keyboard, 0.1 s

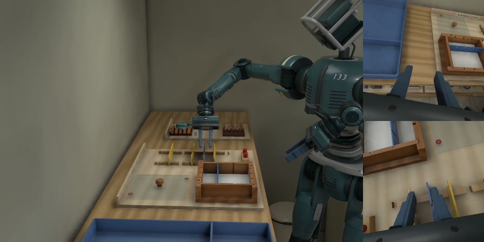R 89 600 1780, -5 82 -58, -100 0 9, 28. L 315 462 1265, -74 65 20, 26 0 97, 40. Base. Camera 702, 0 27 96, 100 2 0

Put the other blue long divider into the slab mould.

R> a1 f6 w11
